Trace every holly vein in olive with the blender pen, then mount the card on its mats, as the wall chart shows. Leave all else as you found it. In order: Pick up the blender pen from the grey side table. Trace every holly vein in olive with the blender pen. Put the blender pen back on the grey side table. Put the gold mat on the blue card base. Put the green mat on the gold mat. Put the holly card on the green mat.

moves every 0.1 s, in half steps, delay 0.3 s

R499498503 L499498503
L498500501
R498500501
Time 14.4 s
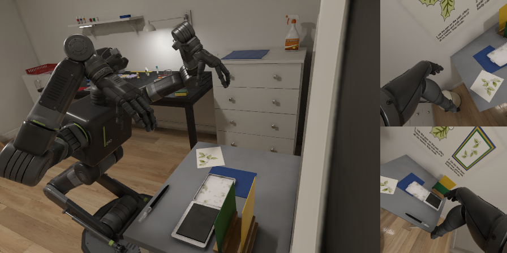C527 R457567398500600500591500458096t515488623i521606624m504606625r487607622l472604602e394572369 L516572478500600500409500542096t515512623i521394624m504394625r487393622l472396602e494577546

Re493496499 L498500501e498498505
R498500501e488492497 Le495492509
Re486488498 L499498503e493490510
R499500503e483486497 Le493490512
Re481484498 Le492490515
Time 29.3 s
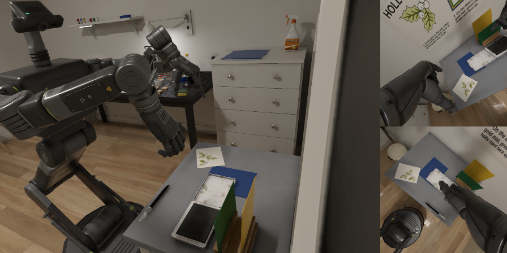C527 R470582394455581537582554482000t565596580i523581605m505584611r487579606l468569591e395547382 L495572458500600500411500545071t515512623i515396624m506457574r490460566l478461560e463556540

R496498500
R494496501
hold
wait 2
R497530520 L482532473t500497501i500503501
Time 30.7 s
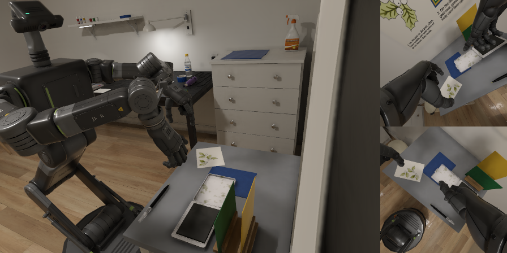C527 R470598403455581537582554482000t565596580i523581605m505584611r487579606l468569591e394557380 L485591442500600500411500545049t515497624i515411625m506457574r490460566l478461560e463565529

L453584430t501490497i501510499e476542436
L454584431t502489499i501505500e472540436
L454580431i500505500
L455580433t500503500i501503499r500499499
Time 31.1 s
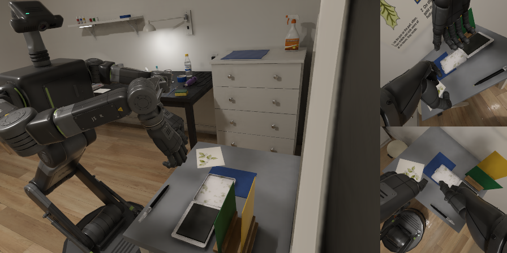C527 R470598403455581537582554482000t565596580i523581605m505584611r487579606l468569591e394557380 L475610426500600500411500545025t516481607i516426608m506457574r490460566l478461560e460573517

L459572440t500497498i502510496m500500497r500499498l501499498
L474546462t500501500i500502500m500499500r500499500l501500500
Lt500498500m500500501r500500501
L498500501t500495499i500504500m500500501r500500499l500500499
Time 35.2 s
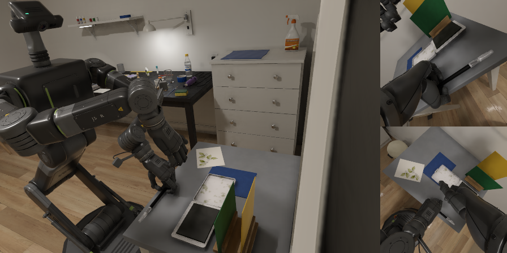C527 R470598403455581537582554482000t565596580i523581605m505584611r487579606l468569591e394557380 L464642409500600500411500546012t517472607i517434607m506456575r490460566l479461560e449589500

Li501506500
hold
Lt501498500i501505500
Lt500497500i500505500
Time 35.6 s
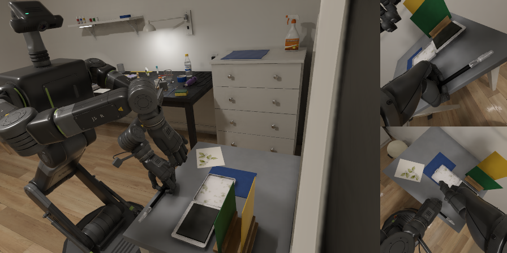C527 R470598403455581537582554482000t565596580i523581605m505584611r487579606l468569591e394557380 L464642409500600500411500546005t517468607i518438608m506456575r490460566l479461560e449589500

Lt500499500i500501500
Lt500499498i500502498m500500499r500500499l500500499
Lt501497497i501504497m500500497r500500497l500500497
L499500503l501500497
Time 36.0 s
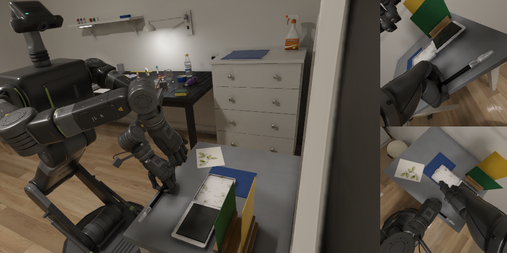C527 R470598403455581537582554482000t565596580i523581605m505584611r487579606l468569591e394557380 L464642409500600500411500546001t517466607i518444609m506456575r490460566l479461560e449589500

Lt500496498i501505498m500500497r500500497
Lm500500497r500500497l501499497
Lm500500497r500500497
L499500503m500500497r500500497l500500498
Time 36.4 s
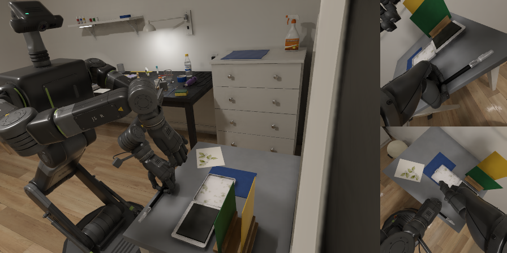C527 R470598403455581537582554482000t565596580i523581605m505584611r487579606l468569591e394557380 L464642409500600500411500546000t518465606i519444607m506456572r490460563l479461557e449589500

Lm500500497r500500497l500500498
hold
Lm500500497r500499498l500499498
hold
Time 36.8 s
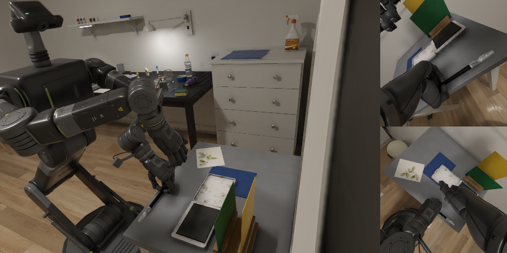C527 R470598403455581537582554482000t565596580i523581605m505584611r487579606l468569591e394557380 L464642409500600500411500546000t518465606i519445607m506456568r491460560l479460554e449589500

Lm500500497r499499499
hold
R503500510 Lt500495498i501506497m500499499r499499499l500499499
R517514538 L499492503t500494498i501507497
R532528569 L499484503r500498499
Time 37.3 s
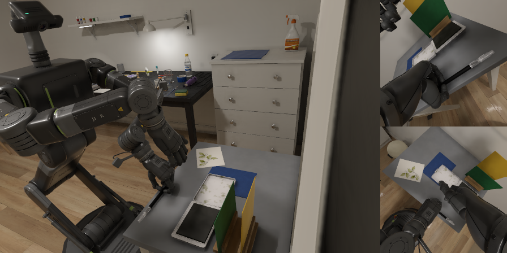C527 R470598403455581537582554482000t565596580i523581605m505584611r487579606l468569591e394557380 L464642409500600500411500546000t518465606i519445607m506456564r490459557l479459552e449589500

R540536587 L499474503t501492497i502508496
R536532580 L500462504499500498500
R520518548 L503440510496500493500
R505504518 L508422516495498485500
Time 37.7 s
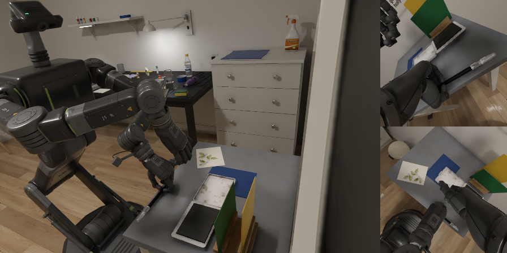C527 R475602412455581537582554482000t565596580i523581605m505584611r487579606l468569591e397558384 L464641409500600500411500546000t517465606i519445608m506455563r490458556l478458551e449589500

L512430528490494476500
L515446535488494468500e521484537
L519458542486492464500e520488539
L521458546486492462500e517490538
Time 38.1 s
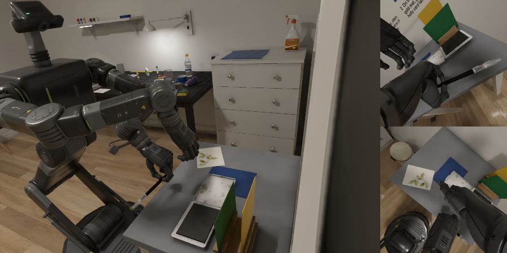C527 R478605420455581537582554482000t565596580i523581605m505584611r487579606l468569591e402560392 L465629411507600497411507545000t517465606i520445608m506455563r490457556l478458551e451585502

L520458544484492463500
L520456544486492462500
L519460542486492464500
L518462540486492464500
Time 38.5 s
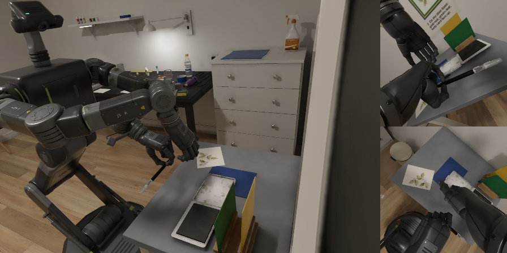C527 R478605420455581537582554482000t565596580i523581605m505584611r487579606l468569591e402560392 L470620419532594489414534538000t517465606i520445608m506455563r490457556l478458551e455583510

L521460541486492462500e508492529
L519460542486492462500e508490529
L521460541486492462500e507492528
L518468536488494468500e505498524
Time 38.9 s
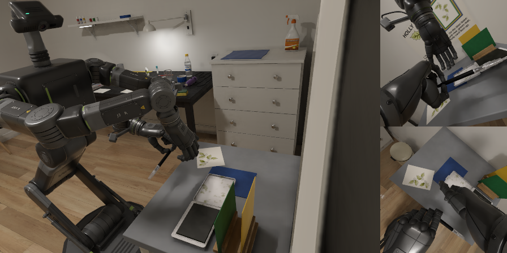C527 R478605420455581537582554482000t565596580i523581605m505584611r487579606l468569591e402560392 L475611427555582482424558529000t517465606i520445608m506455563r490457556l478458551e457582517

R498498501 L511478521492496479500e505498513
hold
L498496501
hold
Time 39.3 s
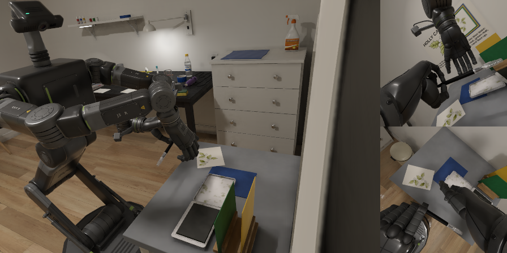C527 R478605420455581537582554482000t565596580i523581605m505584611r487579606l468569591e402560392 L480604435573564478439577519000t517465606i520445608m506455563r490457556l478458551e459581522

Lt503493497i500509495
hold
hold
R497498499 L497500499
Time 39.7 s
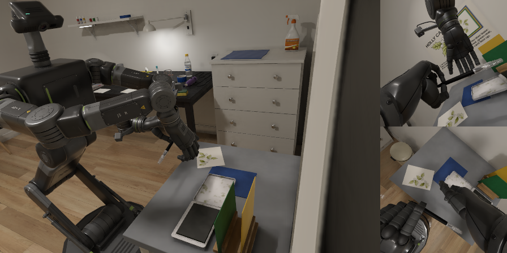C527 R479605420455581537582554482000t565596580i523581605m505584611r487579606l468569591e402560392 L480603435574563478440578518000t517465606i520445608m506455563r490457556l478458551e459580523

hold
hold
hold
hold
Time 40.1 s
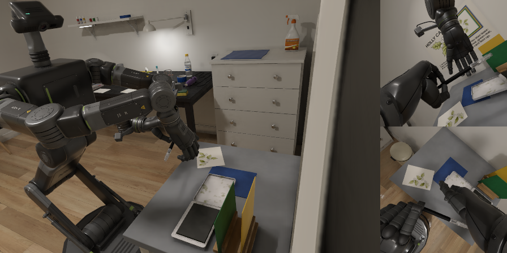C527 R479605420455581537582554482000t565596580i523581605m505584611r487579606l468569591e402560392 L480603435574563478440578518000t519465606i519446608m506455563r490457556l478458551e459580523

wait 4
R479514511502490499500i500494496m500493495r500494495l501495496
R463528521504480498500t499500500r500493495
R454530523504482498500t498501500i500494496m500493496r500494496l500496497e477524467
R454518519t497501500i500495497m500494497r500495497l500497498
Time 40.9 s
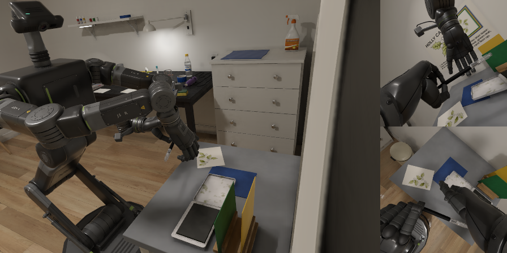C527 R478605420455581537582554482000t565596580i523580604m505584611r487578606l468568591e402560392 L480603435574563478440578518000t519465606i519446608m506455563r490457556l478458551e459581523

R458512514t496502499i500494497m500494496r500494497l500496498
R470510511i499494496m500493496r500494496l501496497
R483504506t496502499i499494496m500493495r501494496l501496497
Rt496502499i500494495m500493495r501494496l501497497
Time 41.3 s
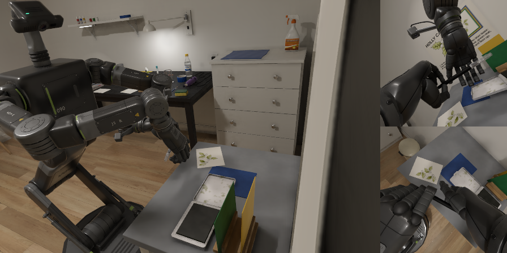C527 R469611424452581534584553491000t562597580i523572599m505574605r487570599l469562586e398564386 L480603435574563478440578518000t519465606i519446608m506455563r490457556l478458551e459580523

Rt496501499i500496497r500496497l500498498 Lt500492497
Rt496501499i500497497m500496497r500497497l500498499
Ri500496496m500496495r500496496l500497498
Ri500496496m500495495r500496496l500497497
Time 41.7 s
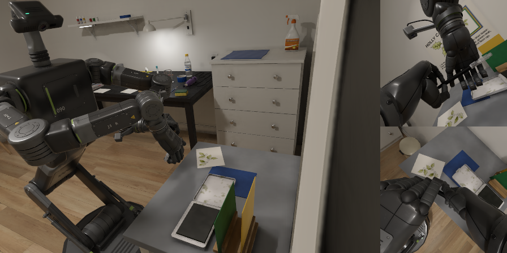C527 R467612425453581534584553491000t557599578i523564593m505565598r488562594l470557582e395566383 L480603435574563478440578518000t519465606i519446608m506455563r490457556l478458551e459580523

Ri500496496m500496495r500496496
Ri500497497m500497496r500497497
Ri500497496m500497496r500498497l500499498
Ri500498496m500497496r500498497
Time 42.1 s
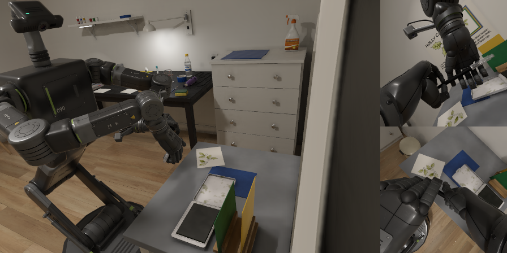C527 R467612425452581534584553491000t554600578i522559588m505559593r488557590l470554580e395566383 L480603435574563478440578518000t518465607i519445608m506455563r490457556l478458551e459580523

Ri500498496m501498496r500498497l500499498
Ri500498496m500498496r500498497
Ri500498496m500498496r500498497l500499498
Ri500498496m500498496r500498497
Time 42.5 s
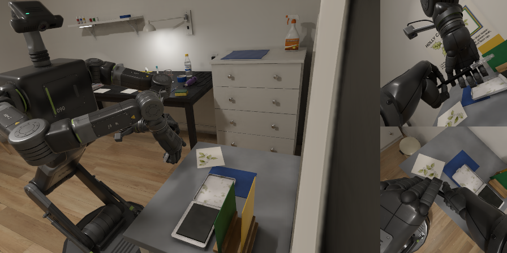C527 R467612425452581534584553491000t554600577i522556583m505556587r488554585l470553577e395566383 L480603435574563478440578518000t518465607i519445608m506455563r490457556l478458551e459580523

Ri500498496m500498496r500498497
Ri500499496m500498496r500498497l500499498
Ri500499496m500499496r500499497
Ri500499496m500499496r500499497
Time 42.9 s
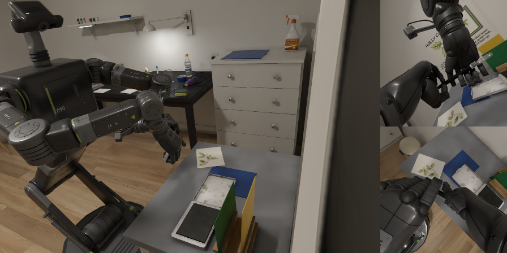C527 R467612425452581534584553491000t554600577i522553578m505553582r488551581l470552575e395566383 L480603435574563478440578518000t518465607i519445608m506455563r490457556l478458551e459580523

Rm500499496r500499497l500499498
Ri500499497m500499496r500499497
Ri500499497m500499496r500499497
Ri500499497m500500496r500499497l500499498
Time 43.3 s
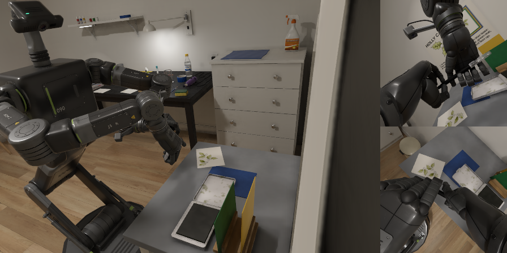C527 R467612425452581534584553491000t554600577i522552574m505551576r488549577l470551573e395566383 L480603435574563478440578518000t518465607i519445608m506455563r490457556l478458551e459580523

Ri500499497m500500496r500499497
Ri500500497m500500496r500499497
Ri500500497m500500496r500499497l500499498
Ri500500497r500500497
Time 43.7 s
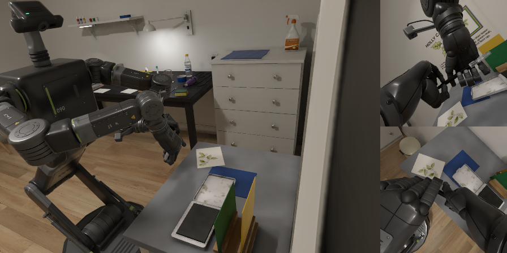C527 R467612425452581534584553491000t554600577i522550571m505551571r488548573l471550571e395566383 L480603435574563478440578518000t518465607i519445608m506455563r490457556l478458551e459580523

Rt503499501i500500497m500500497r500500497
Rt506498502i500500497m500500497r500500497l500499498
Rt508497502i500500497m500500497r500500497
Rt508496502i500500497m500500496r500500497
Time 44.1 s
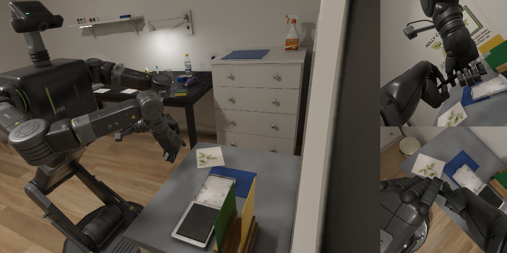C527 R467612425452581534584553491000t554600577i522549568m505550568r488548569l470549569e395566383 L480603435574563478440578518000t518465607i519445608m506455563r490457556l478458551e459580523

Ri501500497r500500497l500500499
hold
Ri500500498r500500498l500500499
R500496500i500500498m500500497r500500498
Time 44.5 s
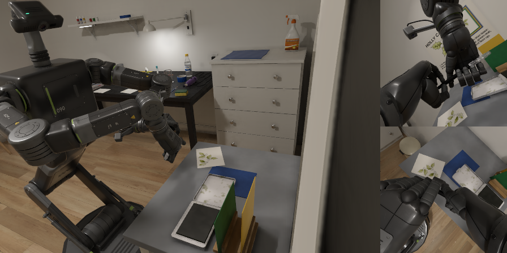C527 R467612425452581534584553491000t562597579i522549565m505549565r488548565l470548567e395566383 L480603435574563478440578518000t518465607i519445608m506455563r490457556l478458551e459580523

Rl500500499 Lt499493497i502509494
Ri500500498r500500498
Rm500500498l500500499
Ri500500498m500501498r500500498
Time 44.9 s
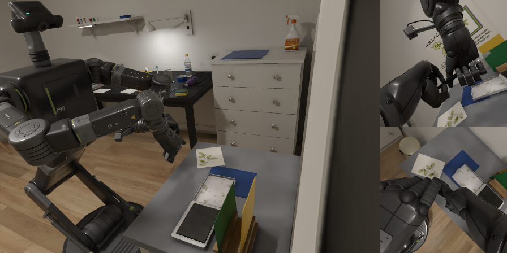C527 R467612425452581534584553491000t563597579i523548562m505548564r488548563l470548566e395566383 L480603435574563478440578518000t518465607i519445608m506455563r490457556l478458551e459580523

Rl500500499
Ri500501498m500501498r500500498 Lt500496498i501505497
Rl500500499 Lt500501500i500501500
Rm500501498r500500498 Li500499500
Ri500501498m500501498l500500499 Lt500502500i500499500
Rm500501498 Lt500502500i500498499
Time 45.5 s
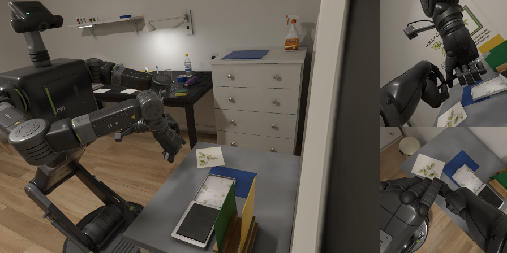C527 R467612425452581534584553491000t564596580i523548560m505548561r488547561l470548564e395566383 L480603435574563478440578518000t518465607i519445608m506455563r490457556l478458551e459580523

Rm500501498r500500498l500500499 Lt500503501i500498499
Ri500501498m500501498 Lt499507500i498490499m500501504r500502503l500501503
Rm500501498l500500499 Lt499505500i498489499m500501507r500503504
Rm500501498r500500498 Lt500502499i499494499m500501507r500502506l501502506
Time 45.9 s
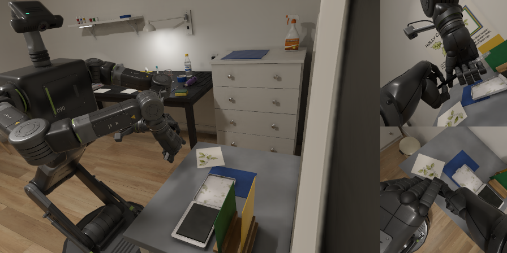C527 R467612425452581534584553491000t564596580i523548560m505547560r488546559l470548563e395566383 L480603435574563478440578518004t518467607i519443609m506455563r490457556l478458551e459580523

Ri500501498m500501498l500500499 Lm500500506
R498498501m500501498 L490490503i500502500m500500504l500500503
Rm500501498r500501498l500500499 L477478507r500500502l500500502
Ri501501498m500501498 L455460514r500500502
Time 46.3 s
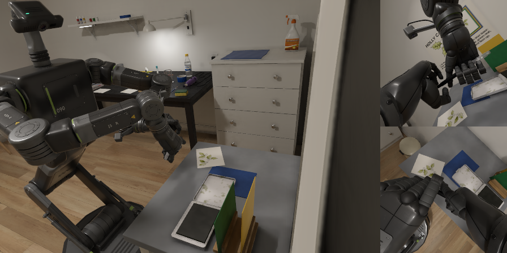C527 R467612425452581534584553491000t564596580i523548559m505547559r488546558l470548562e395566383 L480603435574563478440578518014t517473607i517432607m506457570r490460561l478460555e459580523

Rm500501498l500500499 L434444520m500500501r500500502
Rm500501498r500501498 L437448518r500500502l500500501e503484483
Ri500501498m500501498l500500499 L464468509
Rm500501498
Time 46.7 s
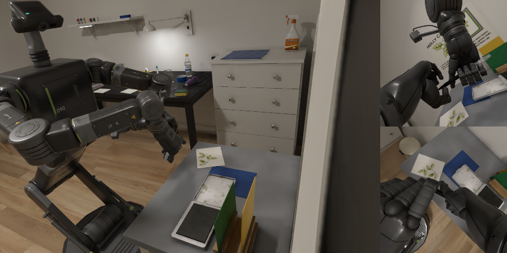C527 R467612425452581534584553491000t564596580i523547558m505546557r488545557l470548561e395566383 L476600436574563478440578518012t518472606i517434607m506457573r490460564l478461559e459580523

Rm500501498r500501498
Ri500501498m500501498l500500499 L499498503l501500500
Rm500501498 L499498507
Rm500501498r499501498 L509498527
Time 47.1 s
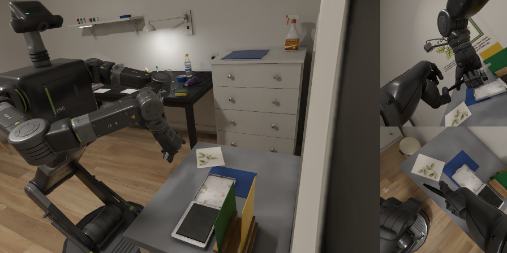C527 R467612425452581534584553491000t564596580i523547558m505545556r488545556l470548560e395566383 L468593438574563478440578518012t518472606i517434607m507457574r490460566l478461559e459578520

Ri500501498m500501498l500500499 L521498546
L518498540
Rr500501498
hold
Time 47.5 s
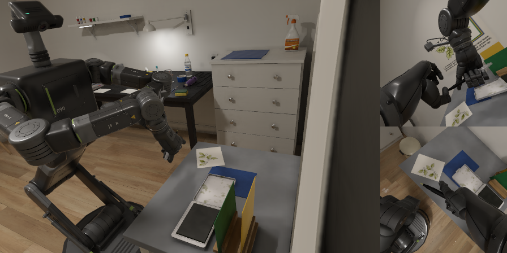C527 R467612425452581534584553491000t564596580i523547557m505545554r488544554l470548560e395566383 L469593440574563478440578518012t518472606i517434607m507457574r490460566l479461559e460578523

Rl500500499
Rr500501498
Lt502499501i500496503m500500501
Lt518490504i498481510m499499516r500502506l500501501
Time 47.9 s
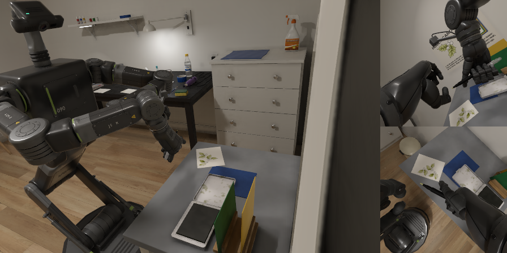C527 R467612425452581534584553491000t564596580i523546556m505544553r488544553l470548559e395566383 L472593445574563478440578518012t518472606i517434607m507457574r490460566l479461559e460577529

Rr500501498 Lt538474500i504449506m497469547r498491535l499500517
Lt545458489i511434489m498417542r493449553l490476542
Lt533453476i517447477m500392501r487398523l476433534
Rr500501498 Lt512465478i512475481r490409493l473421503
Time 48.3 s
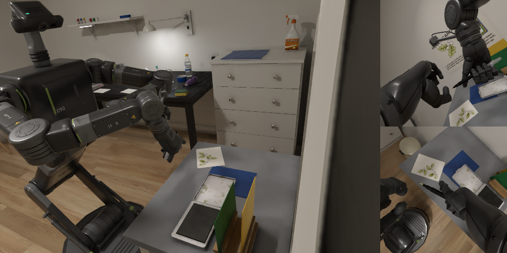C527 R467612425452581534584553491000t564596580i523546556m505544553r488543552l470548559e395566383 L471593445574563478440578518013t524470609i517427613m506457579r490461568l479461560e460577529

Lt503484488i507490489m502470479r496451476
Lt497493497m501492491r499484484l495478482
Rr500501498 Lt497497500l498493491
hold
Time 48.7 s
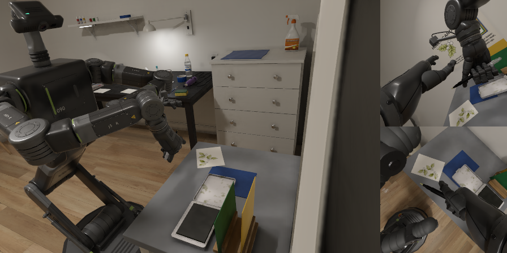C527 R467612425452581534584553491000t564596580i523546556m505544553r488543551l470548559e395566383 L472593445574563478440578518050t572420590i532358598m505351607r478368610l456399601e460577529

R504498489494496496500l500500499
R514498470484488490500r500501498 Ll500499500
R521498453477482485500
R525500447473478482500
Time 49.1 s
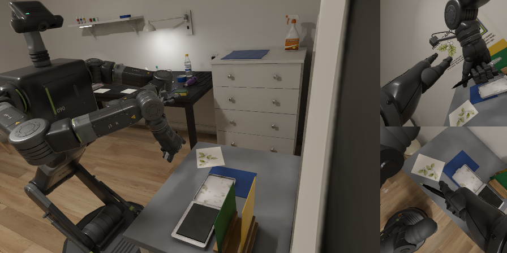C527 R467612425452581534584553491000t564596580i523546556m505544553r488542549l470548559e395566383 L471593445574563478440578518050t569413587i534354593m506343598r477352594l451377582e460577529

R525500447472478480500i500501500m500501500r500501501 L502492504506506499500
R525500447472478480500i500501499r500501500 L506482512515518499500e510464542
R523500448473480482500 L511478517522528500500e512450568
R523500448473480482500i500501499r500501500 L511484521524532499500e506450578
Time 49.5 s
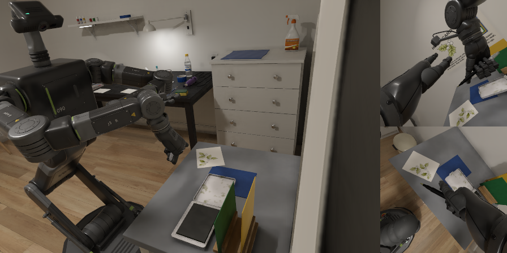C527 R471612417457588518589545494000t564596580i523546556m505544553r488542548l471547558e396564383 L471593445574563478440578518050t569413587i534354593m506343598r477352594l450376582e460577529

R523500448473480482500i500502499m500502498r499502497l500500499 L513492521524532499500
R523502448472478480500 L513496521525534501500
R523504448472478480500 L513500521525534501500
R522504446472478480500l500500499e488496486 L514504522523534502500
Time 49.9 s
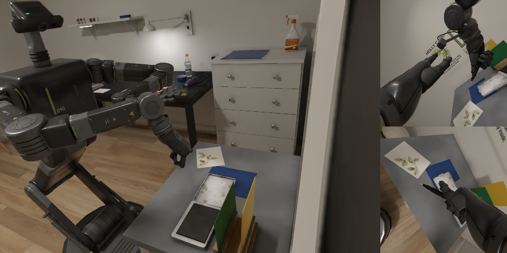C527 R477613405467594495595533500000t564596580i523546556m505544554r488542549l471547558e395562382 L474590448571566475445574538049t569413587i534354593m506343598r477352594l451376582e462569540

R522502446473478482500 L517508525523534502500
R522502446473478482500 L518512527521534503500
R522504446472480480500l500500499 L522520531521534503500
R522504446472480480500 L526526534521534505500e472468564
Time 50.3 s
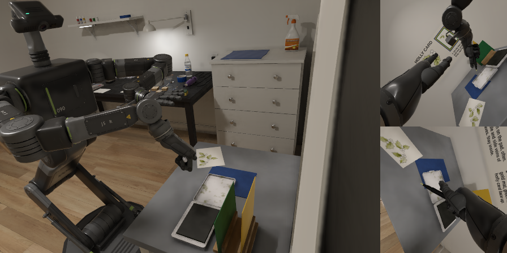C527 R483614393482594473597521509000t564596580i523546556m505544553r487542547l471547558e393561379 L476591452564571471456565562049t569413587i534354593m506343598r477352594l451376582e460562556

R520504447473478482500 L529532539522532509500
R521506444473478482500l500500499 L532538542523530511500
R520506443473478482500 L537546546526524516500
R521504444474478480500 L539552550530514519500
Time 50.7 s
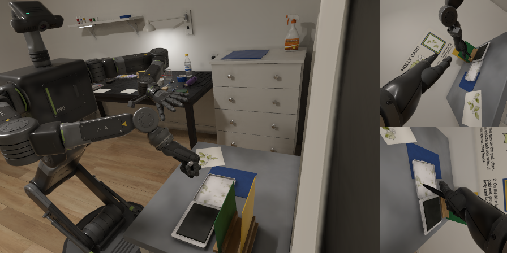C527 R488615382499588453597512521000t564596580i523546556m505544553r487542547l471546557e391562377 L481595458556577469472553580049t569413587i534354593m506343598r477352594l451376582e455556570

R521504444474480480500l500500499 L541554551531508522500
R519506445475480481500 L538556548531506527500
R516506456479484486500 L534546541528504524500e510410436
R507502474489490492500l500500499 L528532533520502517500e509442446
